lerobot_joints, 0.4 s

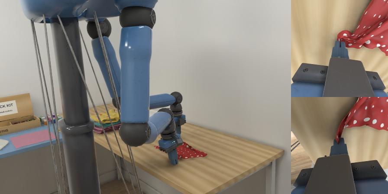R joints -43 -21 110 -6 -81 -56, 281 -60 825, 17 3 -99, 97 16 17, 3. L joints 0 7 83 0 -89 -82, 475 213 821, 0 0 -100, -99 -13 0, 2. Torso joints 777. Base. Camera -304 -1041 1368, 42 88 -20, 89 -44 -7
{"right_j1.pos": -42.7, "right_j2.pos": -20.9, "right_j3.pos": 109.8, "right_j4.pos": -5.6, "right_j5.pos": -80.7, "right_j6.pos": -56.3, "right_grip.pos": 3, "left_j1.pos": -0.5, "left_j2.pos": 6.5, "left_j3.pos": 82.9, "left_j4.pos": -0.2, "left_j5.pos": -89.5, "left_j6.pos": -81.9, "left_grip.pos": 2, "t1.pos": 776.9, "forward.pos": 0.0, "left.pos": 0.0, "turn_left.pos": 0.0}

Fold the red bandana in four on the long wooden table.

{"right_j1.pos": -42.7, "right_j2.pos": -20.9, "right_j3.pos": 109.8, "right_j4.pos": -5.6, "right_j5.pos": -80.7, "right_j6.pos": -56.3, "right_grip.pos": 6, "left_j1.pos": -0.9, "left_j2.pos": 6.2, "left_j3.pos": 83.3, "left_j4.pos": -0.2, "left_j5.pos": -89.6, "left_j6.pos": -81.5, "left_grip.pos": 0, "t1.pos": 776.9, "forward.pos": 0.0, "left.pos": 0.1, "turn_left.pos": 0.0}
